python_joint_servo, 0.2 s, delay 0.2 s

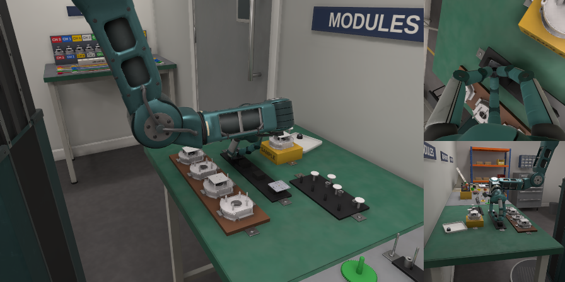R joints -10 7 84 71 -94 89, 371 235 37, -12 50 -86, 22 -83 -51, 10, tips 0 -13 151, 12 7 151, -12 7 152. Torso joints 749. Base. Camera 173 -533 429, 15 90 -42, 98 -17 -2
arm.servo_j([-0.183, 0.128, 1.461, 1.234, -1.644, 1.553])
arm.gripper.move(0.010)
arm.move_thumb(0.000, -0.013, 0.151)
arm.move_index(0.012, 0.007, 0.151)
arm.move_middle(-0.012, 0.007, 0.152)
torso.move(0.749)
base.move(0.000, 0.000, 0.000)

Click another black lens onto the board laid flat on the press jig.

arm.servo_j([-0.159, 0.139, 1.388, 1.277, -1.650, 1.489])
arm.gripper.move(0.012)
arm.move_thumb(0.000, 0.007, 0.139)
arm.move_index(-0.014, -0.008, 0.132)
arm.move_middle(0.015, -0.008, 0.132)
